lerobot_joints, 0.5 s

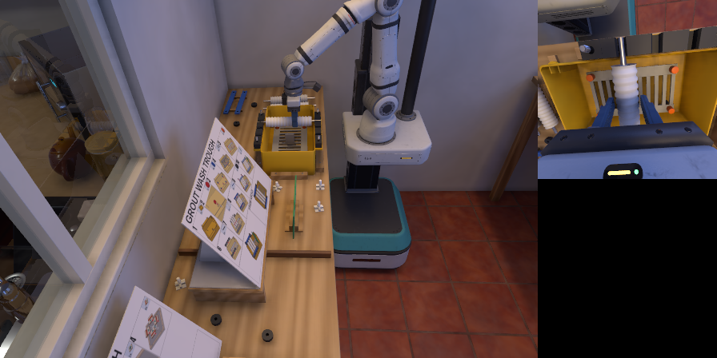R joints 72 0 126 0 55 18, 167 -340 142, -1 1 -100, 100 0 -1, 46. Torso joints 360. Base. Camera 1406 -283 964, -73 -11 -67, -8 99 -8
{"j1.pos": 72.3, "j2.pos": 0.0, "j3.pos": 125.7, "j4.pos": -0.4, "j5.pos": 55.1, "j6.pos": 18.2, "grip.pos": 42, "t1.pos": 360.1, "forward.pos": 0.0, "left.pos": 0.0, "turn_left.pos": 0.0}

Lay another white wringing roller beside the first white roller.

{"j1.pos": 74.1, "j2.pos": -3.1, "j3.pos": 122.4, "j4.pos": -0.4, "j5.pos": 61.5, "j6.pos": 16.3, "grip.pos": 42, "t1.pos": 360.0, "forward.pos": 0.0, "left.pos": 0.0, "turn_left.pos": 0.0}
